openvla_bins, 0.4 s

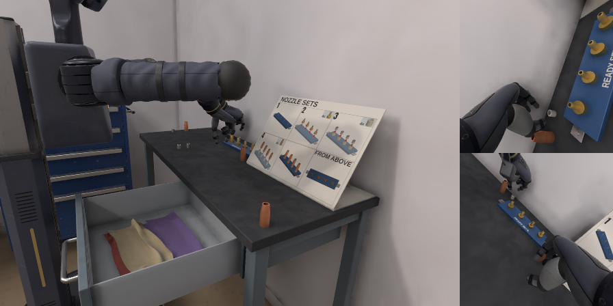R -31 -53 1042, -3 95 30, 76 -17 62, 17, tips 15 24 124, 15 69 125, 6 44 74, -10 41 66, -21 39 60. L 37 -124 1357, 13 77 63, -99 11 6, 13, tips 15 -27 125, 15 -66 125, 6 -43 74, -10 -40 66, -21 -39 60. Base. Camera 1147, 3 -95 -30

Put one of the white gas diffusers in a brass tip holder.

128 128 128 128 128 128 45 128 128 128 128 128 128 128 128 128 128 128 128 128 128 128 132 133 133 128 128 128 34 128 128 128 128 128 128 128 128 128 128 128 128 128 128 128 128 128 128
